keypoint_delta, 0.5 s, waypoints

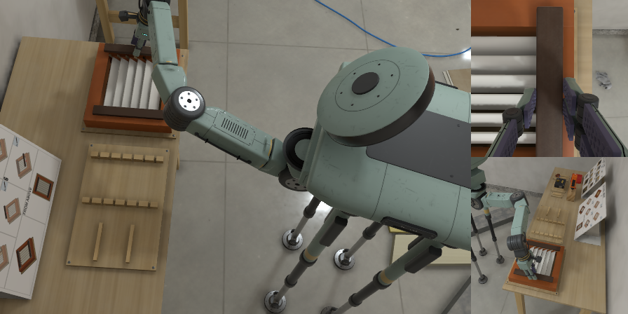R -223 1366 1073, -31 95 1, 5 0 100, 31. Base. Camera 1451, 6 89 45, 100 -7 0

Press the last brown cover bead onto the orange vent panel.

R499511501500501510499502485 B500500500
